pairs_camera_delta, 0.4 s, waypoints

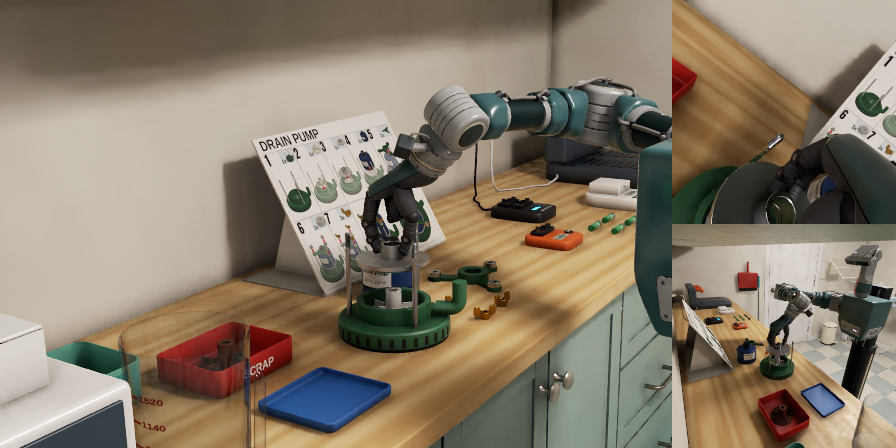R 84 31 1415, 3 97 24, -77 -13 62, 27, tips 15 26 124, 24 67 126, 7 69 125, -10 43 56, -22 42 51. Camera 523, -3 -97 -25

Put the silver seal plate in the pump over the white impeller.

position x=+2 y=+31 z=+8 rotation rx=+0.1 ry=+0.0 rz=+0.1 grip=-15 thumb thumb_x=+3 thumb_y=+24 thumb_z=-8 index index_x=-2 index_y=-11 index_z=-3 middle middle_x=-1 middle_y=-11 middle_z=-4 ring ring_x=+0 ring_y=+0 ring_z=+0 little little_x=+0 little_y=+0 little_z=+0
